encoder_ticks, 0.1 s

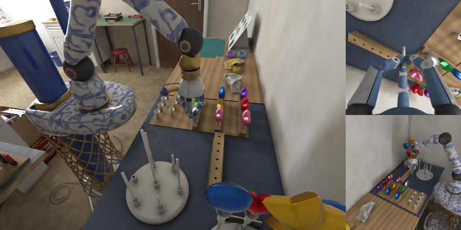R joints -1 26 -9 102 5 52 -101, 519 -50 195, 2 0 -100, 0 100 0, 3, tips 0 -8 147, 9 5 147, -9 4 147. Torso joints 573. Base. Camera 601 -533 600, -23 73 -64, 97 24 -7
2038,2345,1943,3206,2108,2635,900,3,0,-8,147,9,5,147,-9,4,147,573,0,0,2048

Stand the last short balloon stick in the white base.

2071,2261,1932,3294,2095,2638,859,0,0,-2,144,-6,-1,139,6,-2,139,573,0,0,2048
